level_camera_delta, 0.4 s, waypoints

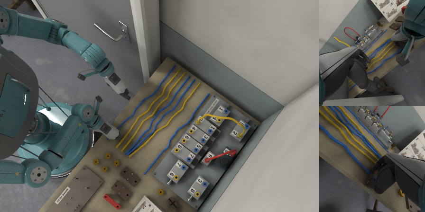R -217 1411 250, 1 100 0, 80 0 -61, 0, tips 17 37 105, 19 55 107, 7 45 63. L -180 1286 404, 0 100 0, -77 0 64, 35, tips 15 -12 111, 15 -81 112, 6 -44 74. Base. Camera 1406, -1 97 26, 100 1 0

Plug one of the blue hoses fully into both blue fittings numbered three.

R494473493500500500500t503518489i504482489m500499503 L506508500500500500499t500500500m500500500 B500500500
